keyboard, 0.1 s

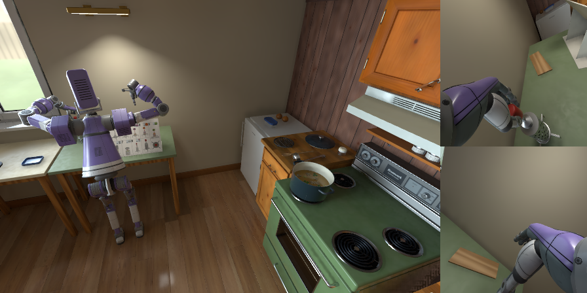R -746 656 1778, -7 98 16, -40 -17 90, 96, tips 15 -12 123, 21 106 124, 4 106 125, -13 107 122. L -1313 826 1763, 0 100 1, -64 0 -76, 20, tips 16 -31 124, 24 -64 125, 5 -67 125, -10 -43 55. Base. Camera 1039, 1 53 85, 100 -2 0

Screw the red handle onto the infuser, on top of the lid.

L> a1 w1 e8 x15
